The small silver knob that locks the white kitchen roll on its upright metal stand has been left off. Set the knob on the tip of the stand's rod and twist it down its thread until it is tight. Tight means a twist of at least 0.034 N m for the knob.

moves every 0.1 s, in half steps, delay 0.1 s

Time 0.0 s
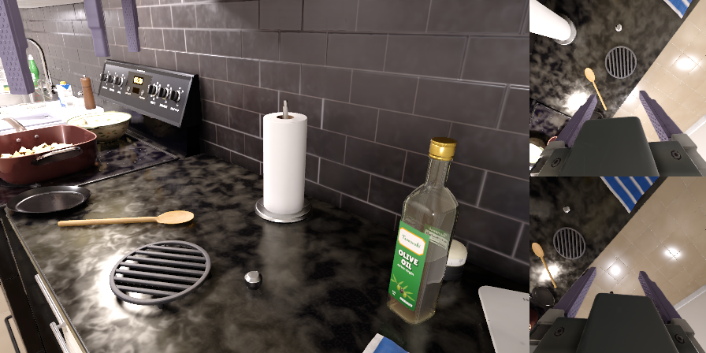C524 R447515317500600500484500401080e430465265 L446512392500600500484500401080e405461429

hold
R500504500 L500504500
R500512500e500512500 L500512500e500512500
R500526500e500526500 L500526500e500528500
R500538500e500540500 L500538500e500540500
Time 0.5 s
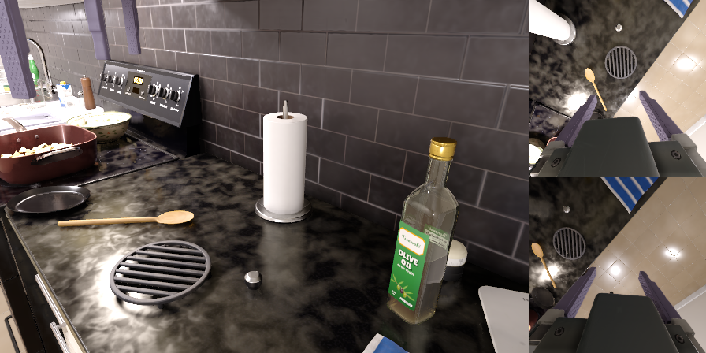C524 R447517317500600500484500401080e430466265 L446514392500600500484500401080e405462429

R500548500e500546500 L500548500e500544500
R500556500e499550499 L500556500e499546501
R500550500e499548499 L500550500e499544501
R500546500e500544500 L500544500e500542500
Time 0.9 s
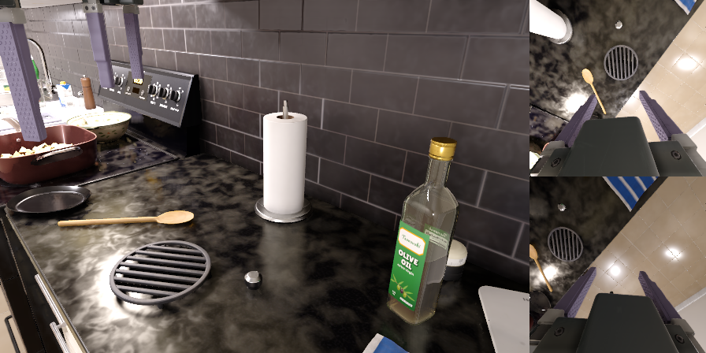C524 R447528317500600500484500401080e430475265 L446524392500600500484500401080e405470429

R500538500e500540500 L500538500e500540500
R500540500e500540500 L500540500e500540500
R500538500e500540500 L500540500e500540500
R500542500e500540500 L500542500e500542500
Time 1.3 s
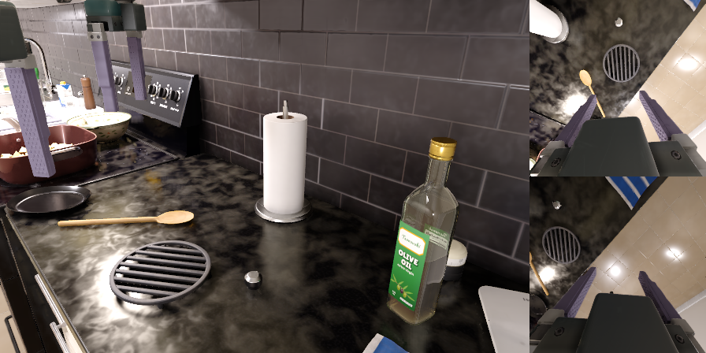C524 R447536317500600500484500401080e429484265 L446533392500600500484500401080e405479429

R500542500e500540500 L500542500e500542500
R500542500e500542500 L500542500e500542500
R500540500e500540500 L500540500e500540500
R500538500e500538500 L500536500e500540500
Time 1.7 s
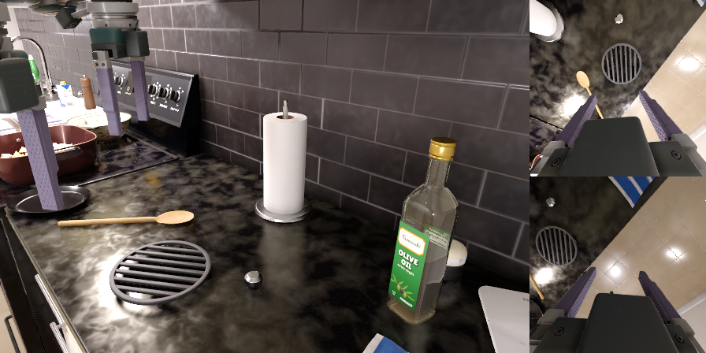C524 R447545317500600500484500401080e429492265 L446542392500600500484500401080e405487429

R500538500e500540500 L500538500e500540500
R500540500e500540500 L500540500e500540500
R500536500e500538500 L500536500e500540500
R500528500e501534501 L500528500e501540499
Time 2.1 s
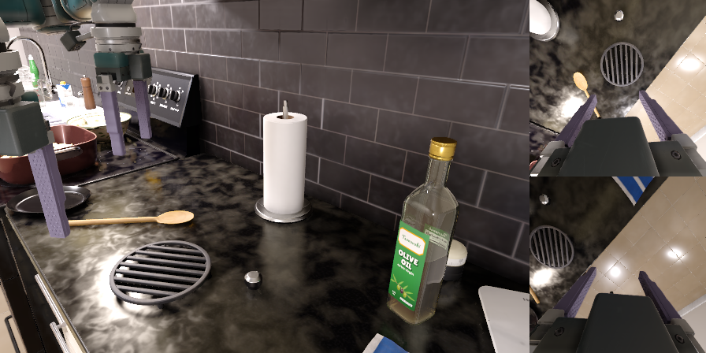C524 R447553317500600500484500401080e429501265 L446550392500600500484500401080e405496429

R500514500 L500516500e501526499
R500506500
hold
hold
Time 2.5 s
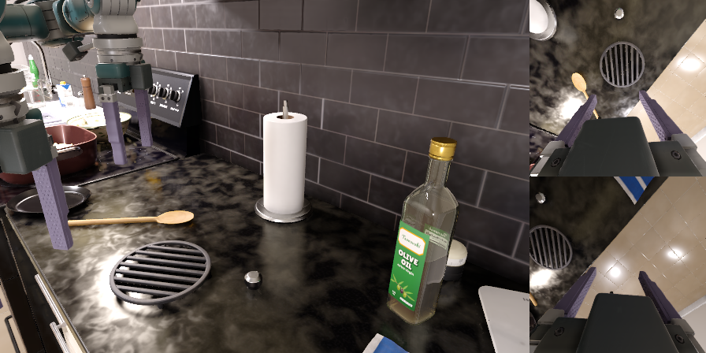C524 R447555317500600500484500401080e430505265 L446552392500600500484500401080e405501429

hold
L501502499501500499472
L510510495501494490500
L524524492503488479500
L542544484504480466500
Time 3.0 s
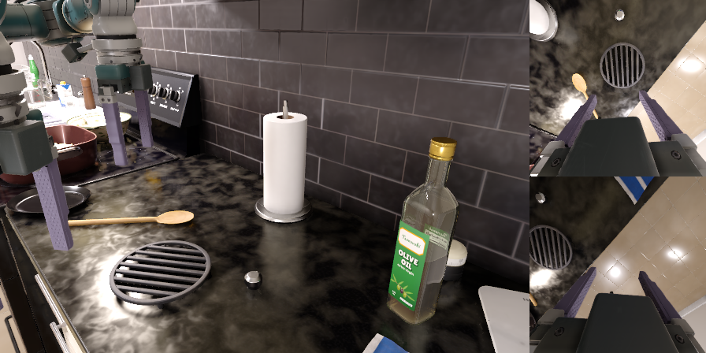C524 R447556317500600500484500401080e430505265 L447553392503600500486501401080e405501429

L558558478507474457500
L568566470505474453500
L574566467504476455500
L575564466504476457500
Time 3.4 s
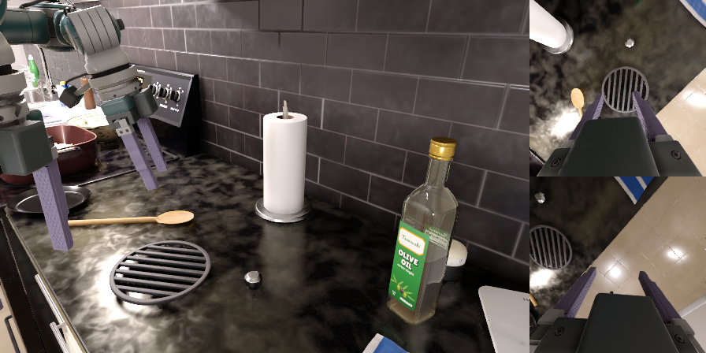C524 R447556317500600500484500401080e430505265 L458564388529595507503507400052e407504428

L576566464505476456500
L576566464505476456500e561564448
R500500500 L576568467504476457500e557568438
L577572470505476459500
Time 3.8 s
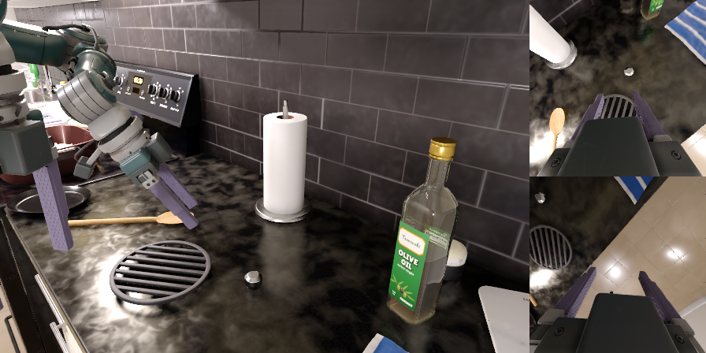C524 R447556317500600500484500401080e430505265 L473577381553583517522506403052e419515420

L568572476505478462500
L553564484504482466500
L535550494503488476500
L516528501501494487500
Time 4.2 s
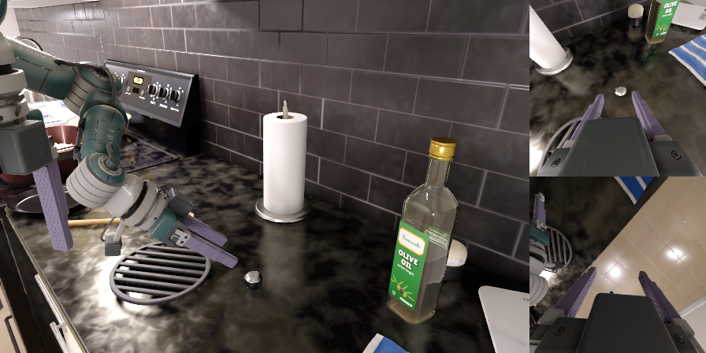C524 R447556317500600500484500401080e430505265 L487592376569566529538501407052e426530406

L506510503
hold
hold
L512516505
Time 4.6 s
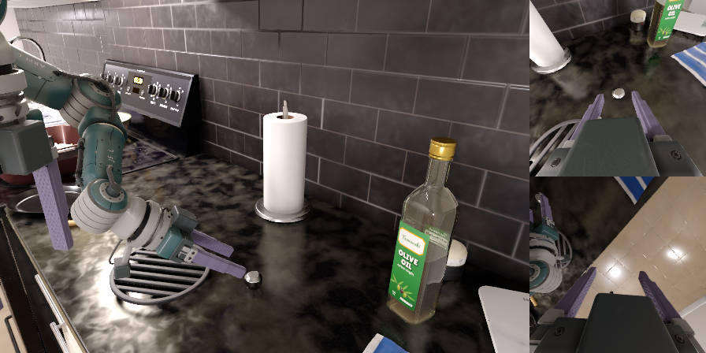C524 R447556317500600500484500401080e430505265 L489595376572562531540500408052e426533403

L526534510
L533546514
L533548514
L527540512
